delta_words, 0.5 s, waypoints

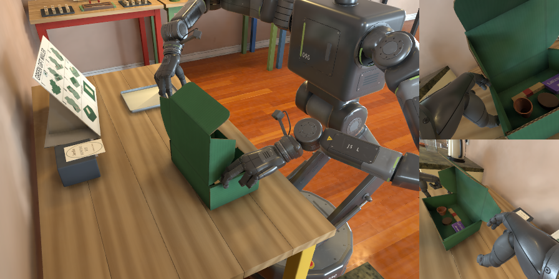R -107 508 945, 28 93 -23, -50 -7 -86, 72, tips 15 4 124, 24 91 125, 6 91 125, -9 40 66, -22 39 60. L 75 603 639, -41 91 8, 83 33 46, 74, tips 15 -2 124, 24 -92 125, 6 -91 125, -10 -40 66, -21 -39 59. Base. Camera 1463, 0 59 81, 100 1 0

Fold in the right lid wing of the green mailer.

R left 67 up 1 near 36 tipnear 2 ccw 6 tipright 3 open 1t500500500i500499500m500500500r500500500l500500500 L right 1 down 12 away 1 tipaway 1 tipright 3 close 15t502499500i498514500m500500500r500500500l501500499 B500500500
